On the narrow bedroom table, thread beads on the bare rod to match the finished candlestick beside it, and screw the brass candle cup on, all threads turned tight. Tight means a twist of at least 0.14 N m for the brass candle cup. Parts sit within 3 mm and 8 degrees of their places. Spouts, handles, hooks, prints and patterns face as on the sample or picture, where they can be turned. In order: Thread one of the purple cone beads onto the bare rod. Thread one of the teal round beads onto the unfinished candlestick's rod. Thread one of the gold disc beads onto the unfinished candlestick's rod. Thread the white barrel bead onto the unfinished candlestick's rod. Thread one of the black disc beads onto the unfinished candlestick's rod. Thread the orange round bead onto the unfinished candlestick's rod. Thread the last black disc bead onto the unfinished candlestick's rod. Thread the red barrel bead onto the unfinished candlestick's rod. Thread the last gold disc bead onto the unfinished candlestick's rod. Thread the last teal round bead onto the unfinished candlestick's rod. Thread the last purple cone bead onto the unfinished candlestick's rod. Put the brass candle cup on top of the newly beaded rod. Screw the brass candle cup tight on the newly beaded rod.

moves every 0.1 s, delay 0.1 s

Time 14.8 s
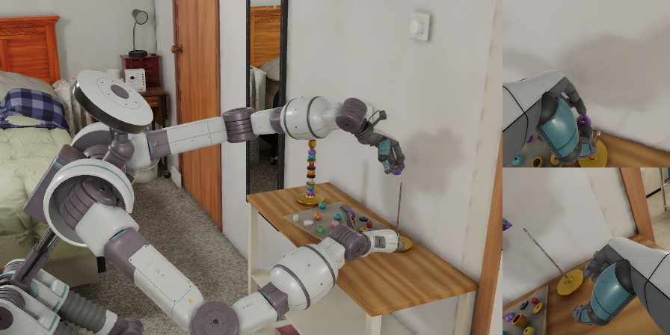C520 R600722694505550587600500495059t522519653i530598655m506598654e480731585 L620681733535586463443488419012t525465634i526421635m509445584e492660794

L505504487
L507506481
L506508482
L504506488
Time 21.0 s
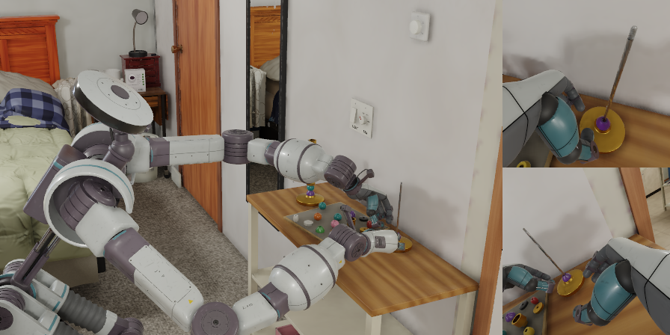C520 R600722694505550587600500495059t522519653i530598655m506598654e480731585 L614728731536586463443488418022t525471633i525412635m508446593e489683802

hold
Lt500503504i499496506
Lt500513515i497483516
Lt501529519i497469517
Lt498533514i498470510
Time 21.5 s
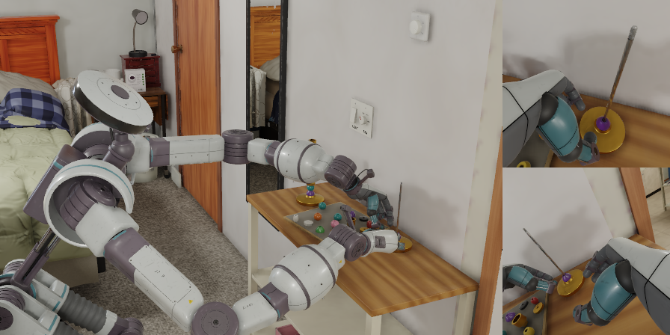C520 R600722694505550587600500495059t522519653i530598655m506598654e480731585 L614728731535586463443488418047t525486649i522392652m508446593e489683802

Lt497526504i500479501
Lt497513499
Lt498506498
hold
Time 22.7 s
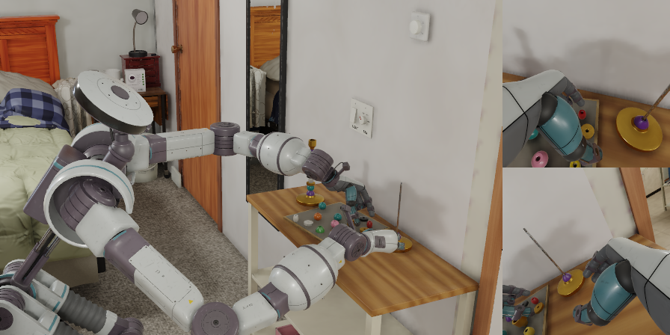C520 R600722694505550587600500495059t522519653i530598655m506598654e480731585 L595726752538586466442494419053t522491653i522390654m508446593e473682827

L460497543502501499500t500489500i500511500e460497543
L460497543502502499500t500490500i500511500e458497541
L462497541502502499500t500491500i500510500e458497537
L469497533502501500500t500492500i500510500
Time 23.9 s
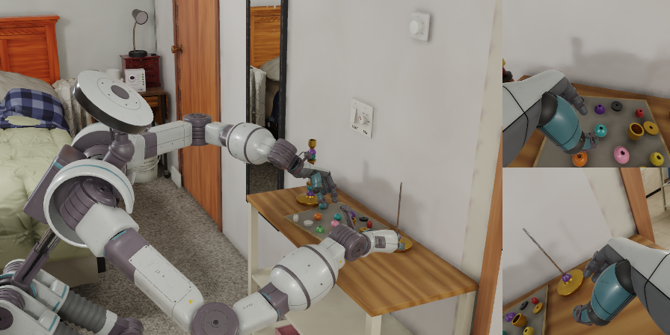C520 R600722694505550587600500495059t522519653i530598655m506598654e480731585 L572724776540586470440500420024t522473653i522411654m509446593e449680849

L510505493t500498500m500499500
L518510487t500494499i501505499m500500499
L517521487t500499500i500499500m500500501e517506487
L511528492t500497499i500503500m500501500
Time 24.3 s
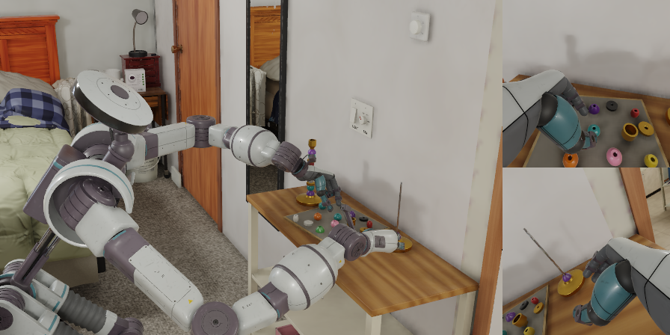C520 R600722694505550587600500495059t522519653i530598655m506598654e480731585 L578728771540587470440500420018t522468653i523414654m509446592e455682845

L504525498500500500500t500502500i500499501m500500501
L501516500t499500500
L499509501t499497500i500502500
L500505500i500505500
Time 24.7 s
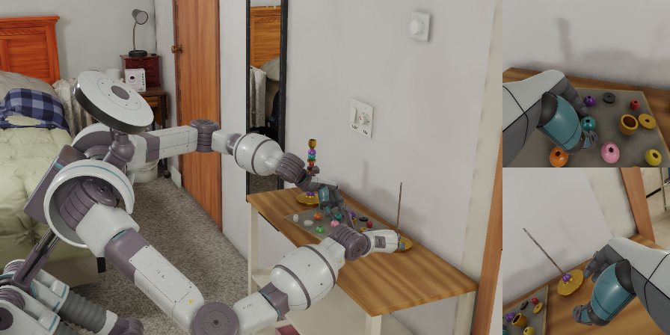C520 R600722694505550587600500495059t522519653i530598655m506598654e480731585 L579735771540586469440499420018t522468653i523414655m509446593e456685844

Li500505500
Lt499496500i500505500
Li500506500
Li501506500
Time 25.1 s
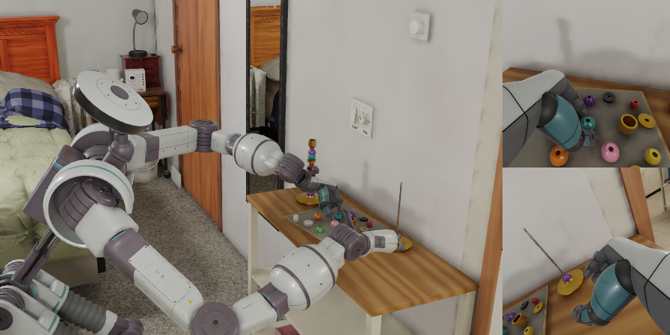C520 R599722694505550587600500495059t522519653i530598655m506598654e480731585 L579735771540586469440499420014t522467653i523419655m509446593e455686844

Lt499495500i500504500
L501504500t499497499i500504499
Lt500493499i501507498m500500497
L501503500t500492498i502509497m500501496
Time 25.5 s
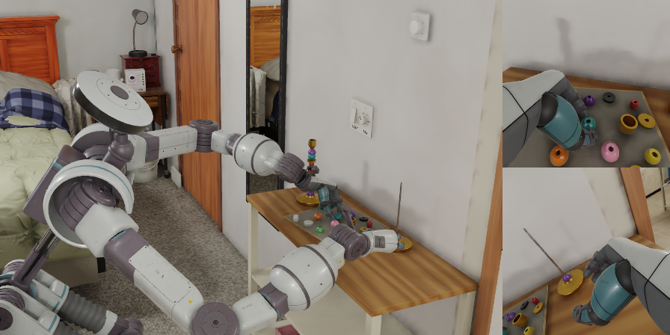C520 R599722694505550587600500495059t522519653i530598655m506598654e480731585 L579735771540586469440499420013t522466653i523422655m509445592e456686844

Li501508498m500500496
Lt500490498i501508498m500500496
Lm500500496
hold
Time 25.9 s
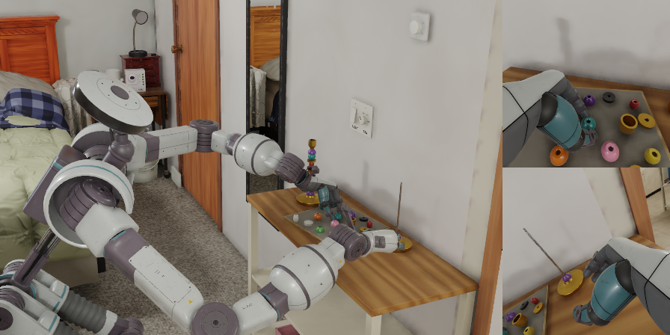C520 R600722694505550587600500495059t522519653i530598655m506598654e480731585 L579735771540586469440499420012t522466653i523422655m509446586e456686844

L501501501m500500496
L501491500
L503477499m500500496e502489499
L507461493e508481495
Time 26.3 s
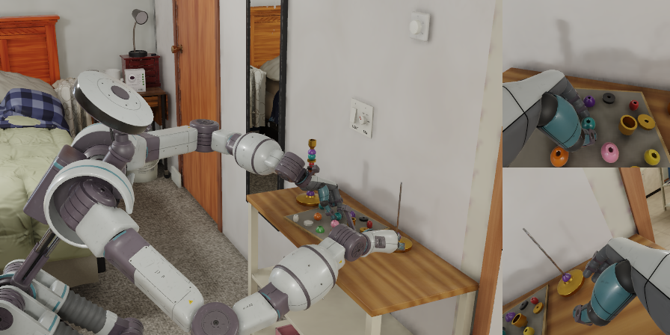C520 R600722694505550587600500495059t522519653i530598655m506598654e480731585 L579732771540587469440499420012t522466653i523422655m509446582e456684844

L511453487t501493499i501506499m500499497e515479489
L518455479t501496499i501504499m500499500e522481482
L524459474t501495499m500500502e527482476
L526463471500499500500i500505499m500500503e529483472
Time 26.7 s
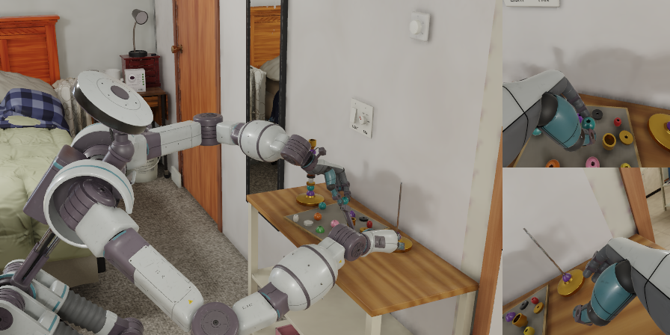C520 R600722694505550587600500495059t522519653i530598655m506598654e480731584 L586713763540586469440499420012t522466653i524421655m509445581e464676837

L526463471m500500503e529483469
L526461471e528483468
L526462471501499499500e527481466
L526464471e526480464
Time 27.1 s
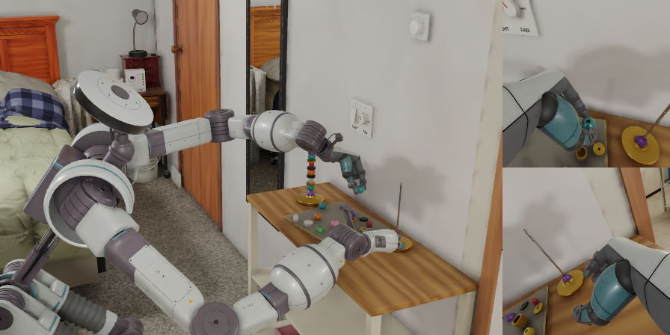C520 R600722694505550587600500495059t522519653i530598655m506598654e480731585 L598696750540587471441500419012t522466653i523421655m509445584e476669824

L527462470500499499500t501495499m500500501e524478463
L525463471
L525464471500499500500t502494499i501506499
L527465471t501495499m500500499
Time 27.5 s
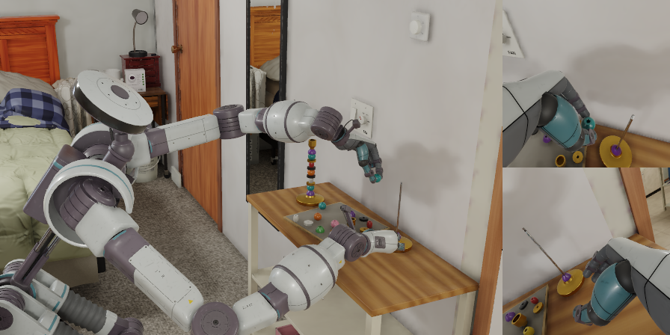C520 R600722694505550587600500495059t522519653i530598655m506598654e480731585 L608683740540587471442499419012t522466653i523421656m509445584e485660808

L528472471500499499500t501494499i501506498
L529486474t501493499i501507498m500500498e517489459
L527500478t501492498i501507498m500500498e514494464
L519511486t501491498i501508498m500500497
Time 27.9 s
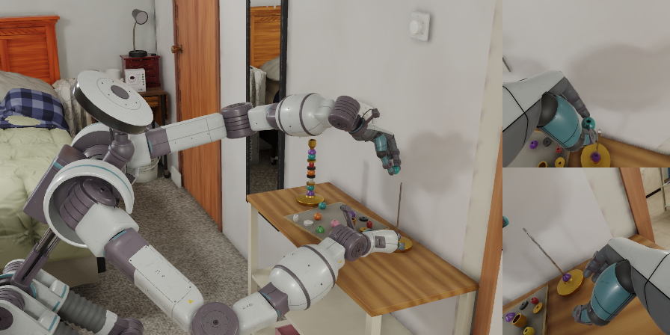C520 R600722694505550587600500495059t522519653i530598655m506598654e480731585 L619676728540587471443499418012t522466654i523422655m509445583e492656791

L510514494t501490498i501509498m500499497
L504512499
Lt501493498i501506498
Lt501496499i501504499m500501501
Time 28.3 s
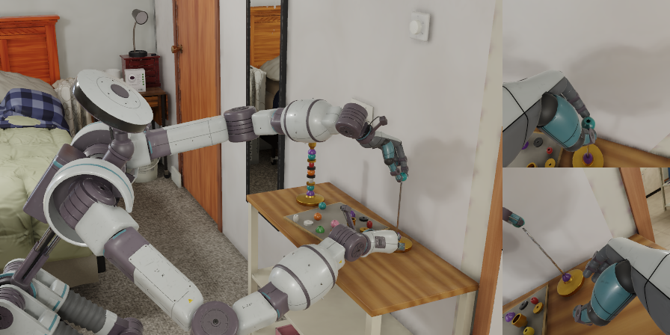C520 R600722694505550587600500495059t522519653i530598655m506598654e480730585 L622680727541586471443499418012t522465653i523421655m509444580e494658789

L499500500m500501503
Lm500501504
Li500505499
L500500501
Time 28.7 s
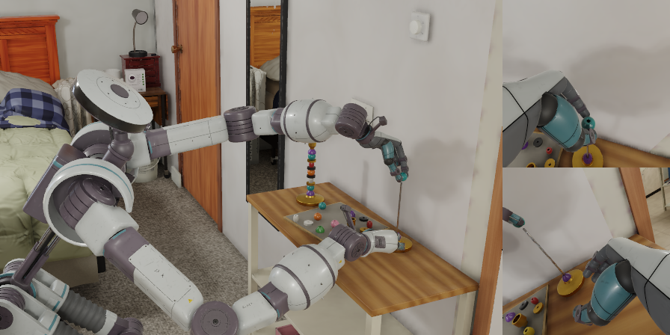C520 R600722694505550587600500495059t522519653i530598655m506598654e480730585 L622680727541586471443500418012t523465653i523421655m509445583e494658789

L500500501
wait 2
L499501500
L498502500
L498504499
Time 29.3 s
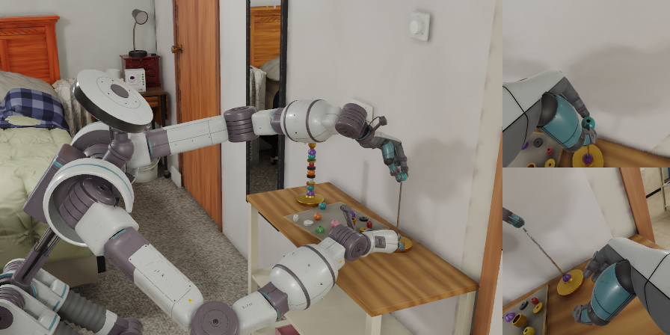C520 R600722694505550587600500495059t522519653i530598655m506598654e480730585 L622680727541586471443500418012t523465653i523421655m509445584e494658789

L500505499
L500505500
L500505500
L500504500
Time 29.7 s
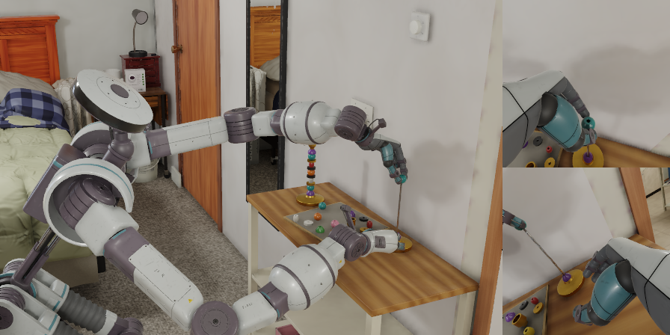C520 R600722694505550587600500495059t522519653i530598655m506598654e480730585 L621682727541586471443500418012t523466653i523421655m509445584e494659790

hold
L500501500
hold
hold
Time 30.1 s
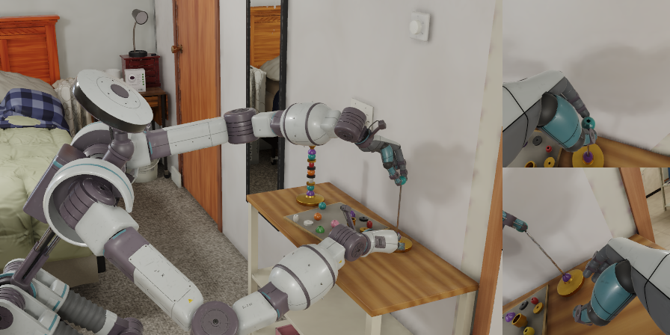C520 R600722694505550587600500495059t522519653i530598655m506598654e480730585 L621683727541586471443500418012t523466653i523421655m509445584e494660790

L500511500
L500523500
L500535500t500495499m500500501e501514504
L500539500t500496499
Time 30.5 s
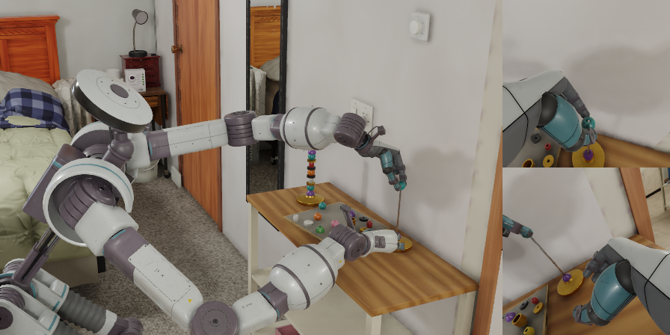C520 R600722694505550587600500495059t522519653i530598655m506598654e480731585 L621691727541586471443500418012t523466653i523421655m509445584e494663791

L500542500
L500542500
L500542500e501519502
L499542500e500517503
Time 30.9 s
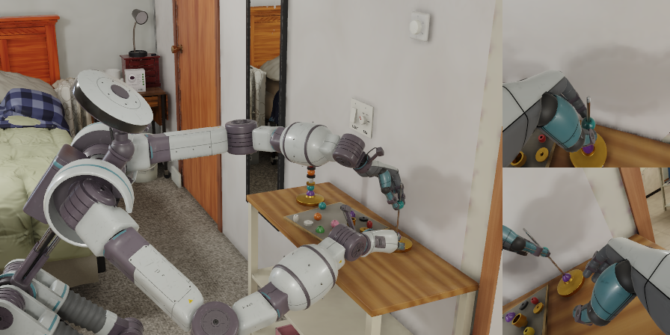C520 R600722694505550587600500495059t522519653i530598655m506598654e480731585 L622708727541586471443500418012t523466653i523421655m509445585e494672792

L499540500e500518502
L500536500e500518500
L500527500
L500519500t500496499i500504499
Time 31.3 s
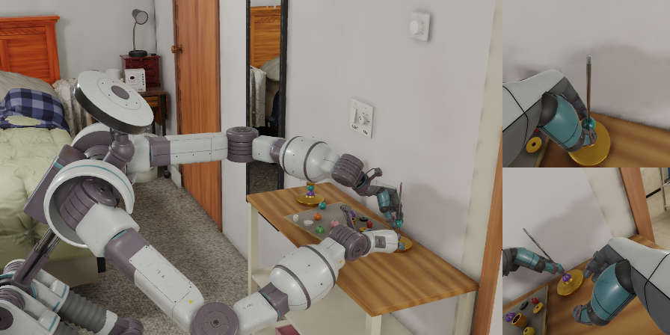C520 R600722694505550587600500495059t522519653i530598655m506598654e480731585 L621723727541586471443500418012t522466653i523421655m509445585e494679793

L500510500t500499500i500501500
L500505500t500501500i500499500
hold
Lt500501500i500499500
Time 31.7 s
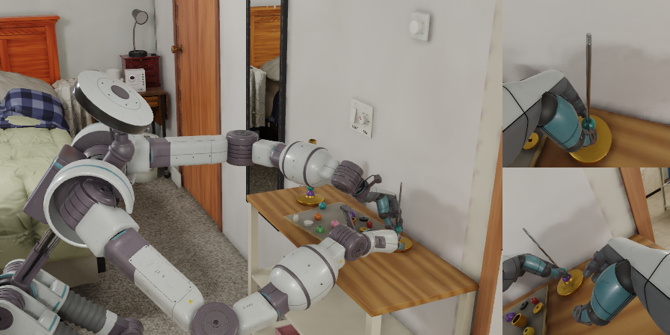C520 R600722694505550587600500495059t522519653i530598655m506598654e480731585 L622726727541586471443500418014t522467653i523420656m509445585e493681793

Lt500501500i500499500
Lt500503500i499497500
Lt500506500i499493499m500500502
Lm500500503
Lt500502500
L500500499t500499500i500499500m500500503
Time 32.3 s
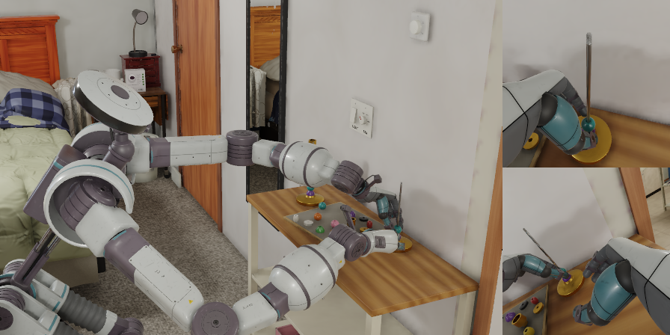C520 R600722694505550587600500495059t522519653i530598655m506598654e480731585 L622726727541586471443500418023t522473653i522413655m509445587e493681793

hold
Lt499499500m499500503
Lm499500503
hold
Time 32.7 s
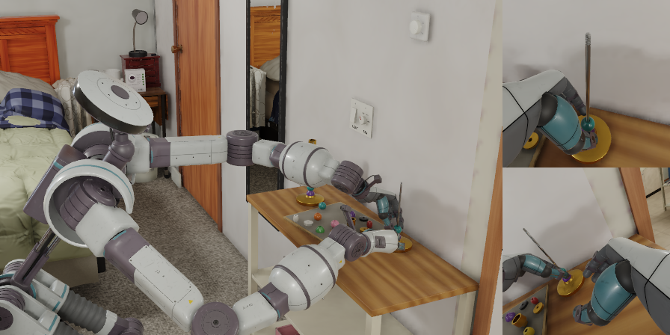C520 R600722694505550587600500495059t522519653i530598655m506598654e480731585 L622726726541586471443500418022t521472653i522412655m508446591e494681793

L494496504m500500502
L486488510
L474483518500501500500i500501500e487490532
L462483523500504501500e480490544
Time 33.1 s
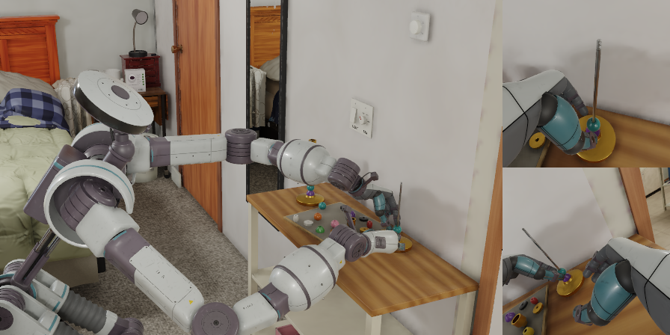C520 R600722693505550587600500495059t522519653i530598655m506598654e480731585 L616722730542586471443500418022t521471653i522412655m508446592e491679800

L453489526500507501500e472494554
L450498525500510500500e467500556
L449505524500511501500e463503555
L448507523500512501500e460504553
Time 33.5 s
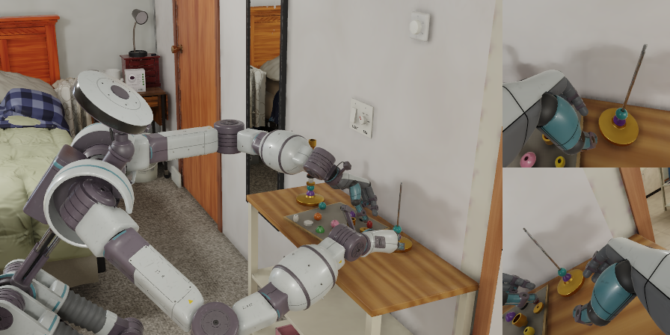C520 R600722694505550587600500495059t522519653i530598655m506598654e480731585 L596720740538586467433501425022t521471653i523413655m508446592e478678822

L448506523499512501500e458503550
L448506522499513501500e456503547
L454505520499511501500e460503538
L464505516500509501500e467501529
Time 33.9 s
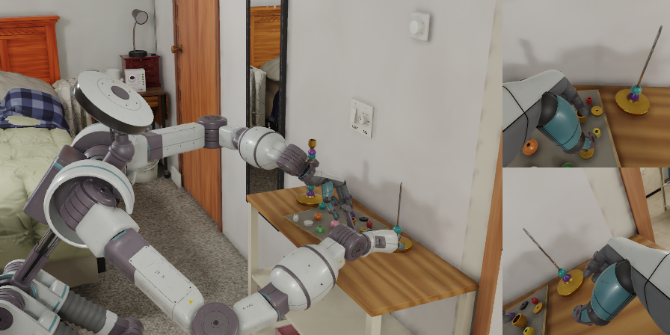C520 R600722694505550587600500495059t522519653i530598655m506598654e480731585 L575722748532586461422501437022t521471653i523413655m508446592e461680840

L478504510500506501500
L490503504
hold
hold
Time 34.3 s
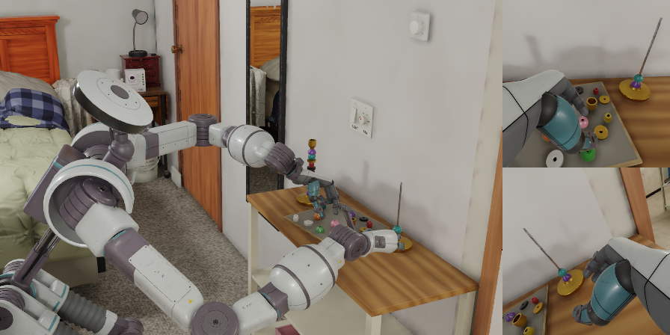C520 R600722694505550587600500495059t522519653i530598655m506598654e480731585 L569724751530586459419500441022t521471653i523413655m508446592e455680845

hold
L506503490
L512509481
L512520481
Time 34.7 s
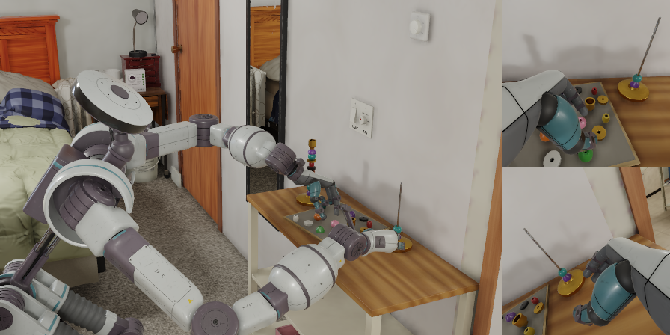C520 R599722694505550587600500495059t522519653i530598655m506598654e480731585 L571725747529586459419500441022t521471653i523413655m508446592e458681842

L508527488e510510491
L502525496
L500516499
L499508500
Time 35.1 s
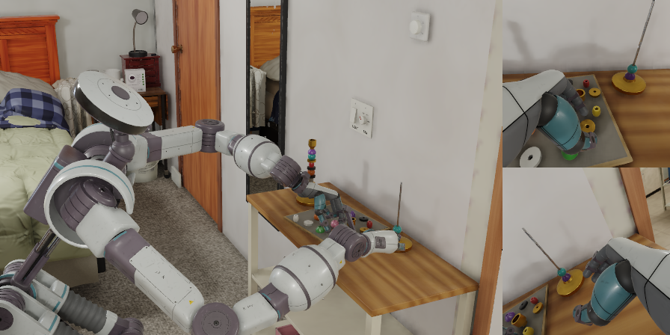C520 R600722694505550587600500495059t522519653i530598655m506598654e480731585 L573734744529586459419500441022t521471653i523413655m508446592e461685839

L500504500
hold
hold
L494500496t500499500
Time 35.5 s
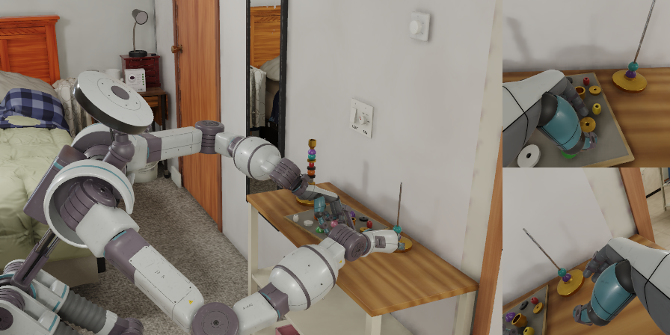C520 R600722694505550587600500495059t522519653i530598655m506598654e480731585 L573735744530586459419500441022t521471653i523413655m508446592e461685839

L488500491
L484500488
L484500488e500499500
L484500489e500498500
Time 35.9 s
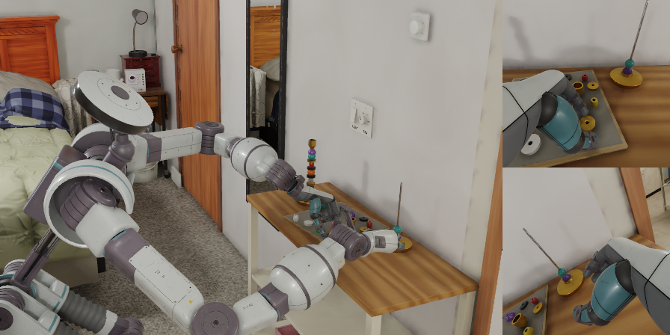C520 R600722694505550587600500495059t522519653i530598655m506598654e480731585 L568735740530586459419500441021t521470653i523413655m508446592e461686839

L485499490e500498500
L490496493
L494489497
L494476505
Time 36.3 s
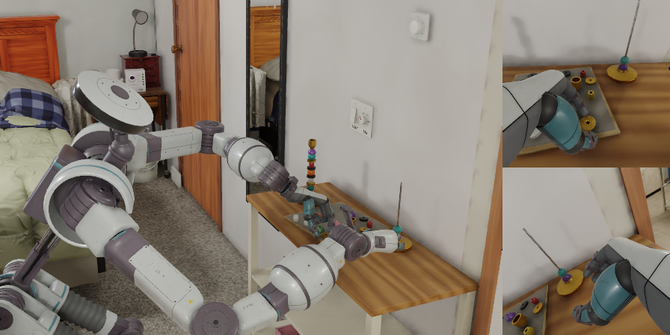C520 R600722694505550587600500495059t522519653i530598655m506598654e480731585 L563732737530586459419500441021t521470653i523413655m508446592e461685839

L491466512e489483511
L489466516e486481513
L488473514
L493486509
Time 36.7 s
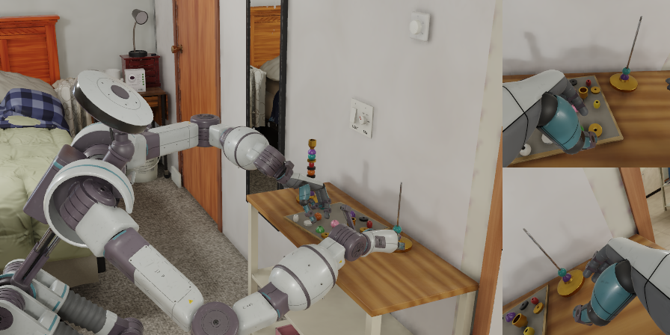C520 R600722694505550587600500495059t522519653i530598655m506598654e480731585 L559720742530586459419500441021t521470653i523413655m508446592e456679844

hold
hold
hold
hold
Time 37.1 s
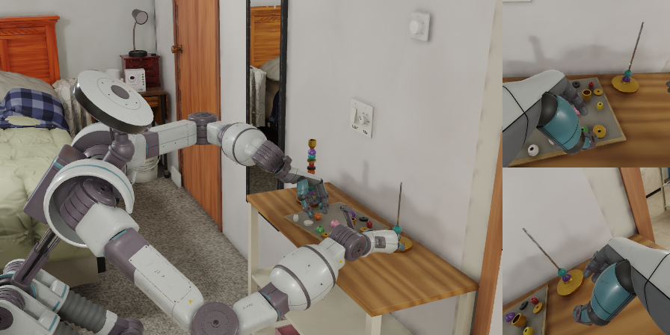C520 R600722694505550587600500495059t522519653i530598655m506598654e480731585 L558719743530586459419500441021t521470653i523413655m508446592e455678845

Lt500505501i499494501
Lt500518502i499484502
Lt500527502i499471501
Lt500536498i500469498
hold
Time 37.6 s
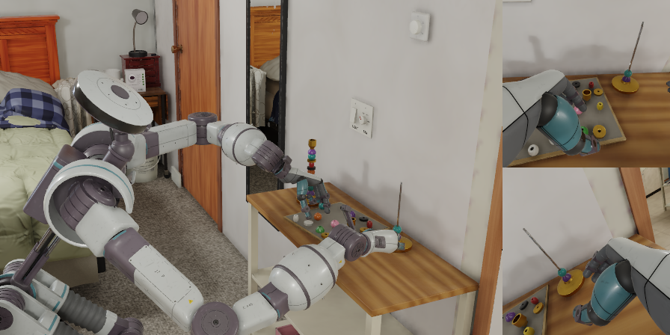C520 R600722694505550587600500495059t522519653i530598655m506598654e480731585 L558719743530586459419500441056t521493656i521388657m508446593e455678845

Lt500515497i500487497
hold
hold
hold
